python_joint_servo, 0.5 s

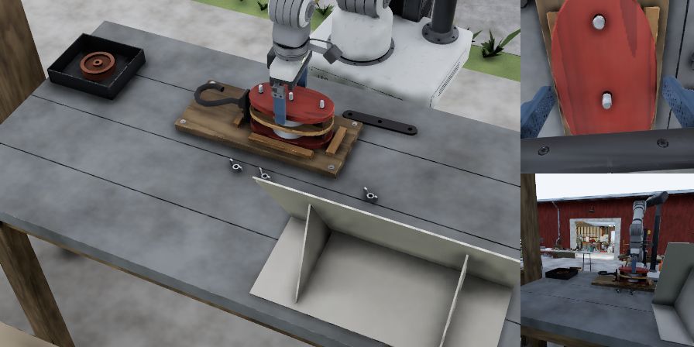R joints -5 5 124 0 51 -95, 442 31 926, 0 0 -100, 99 17 0, 108. Torso joints 387. Base. Camera 1413 615 1932, -56 -39 -73, -53 84 -4
arm.servo_j([-0.084, 0.083, 2.169, -0.006, 0.887, -1.651])
arm.gripper.move(0.108)
torso.move(0.387)
base.move(0.000, 0.000, 0.000)

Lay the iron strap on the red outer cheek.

arm.servo_j([-0.091, 0.044, 2.139, -0.006, 0.955, -1.644])
arm.gripper.move(0.068)
